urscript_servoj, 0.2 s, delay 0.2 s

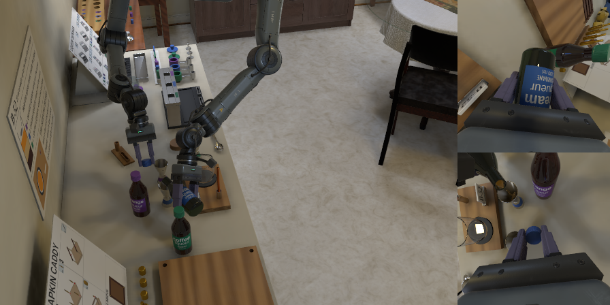R joints 8 16 -29 89 -33 -57 -141, 488 -96 110, 38 22 -90, 44 -90 -3, 31. L joints 32 7 -60 53 11 -45 -63, 638 81 85, 67 7 -74, 69 -43 59, 61. Torso joints 757. Base. Camera 1776 506 1251, -76 -18 -62, -22 98 -3
servoj([0.1419, 0.2862, -0.4979, 1.5600, -0.5807, -0.9937, -2.4620]) # right
rq_move(171) # right
servoj([0.5560, 0.1197, -1.0498, 0.9204, 0.1941, -0.7783, -1.0961]) # left
rq_move(88) # left
set_torso([0.757])
set_base([0.000, 0.000, 0.0000])

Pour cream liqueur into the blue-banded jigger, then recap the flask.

rq_move(201) # right
servoj([0.5612, 0.1178, -1.0603, 0.9200, 0.2047, -0.7883, -1.1023]) # left
rq_move(147) # left
set_base([0.000, 0.000, -0.0001])
